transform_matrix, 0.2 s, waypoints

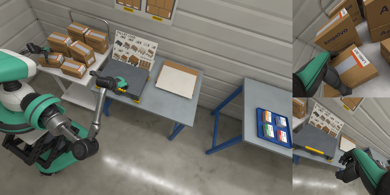R 403 -440 365, 0 1 -100, 100 -8 0, 30, tips 15 24 124, 21 70 125, 4 70 125, -12 70 122, -28 72 109. L 504 380 75, 0 0 -100, -90 -44 1, 96, tips 15 14 121, 21 -112 120, 4 -111 123, -13 -112 119, -28 -105 102. Base. Camera -10 -775 1160, 49 17 -85, 49 -87 11
right matrix: 0.083 0.997 -0.002 0.403 0.996 -0.083 0.010 -0.440 0.010 -0.003 -1.000 0.365; gripper: 0.030; thumb: 0.015 0.024 0.124; index: 0.021 0.070 0.125; middle: 0.004 0.070 0.125; ring: -0.012 0.070 0.122; little: -0.028 0.072 0.109
left matrix: 0.442 -0.897 -0.004 0.504 -0.897 -0.442 -0.004 0.380 0.002 0.005 -1.000 0.075; gripper: 0.096; thumb: 0.015 0.014 0.121; index: 0.021 -0.112 0.120; middle: 0.004 -0.111 0.123; ring: -0.013 -0.112 0.119; little: -0.028 -0.105 0.102
base: 0.000 0.000 0.000

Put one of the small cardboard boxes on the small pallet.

right matrix: 0.083 0.997 -0.003 0.403 0.996 -0.083 0.010 -0.440 0.010 -0.004 -1.000 0.365; gripper: 0.031; thumb: 0.015 0.025 0.125; middle: 0.004 0.069 0.125
left matrix: 0.445 -0.896 0.000 0.505 -0.896 -0.445 -0.003 0.381 0.003 0.002 -1.000 0.101; thumb: 0.016 -0.008 0.124; index: 0.021 -0.100 0.124; middle: 0.004 -0.100 0.125; ring: -0.013 -0.105 0.121; little: -0.028 -0.104 0.102
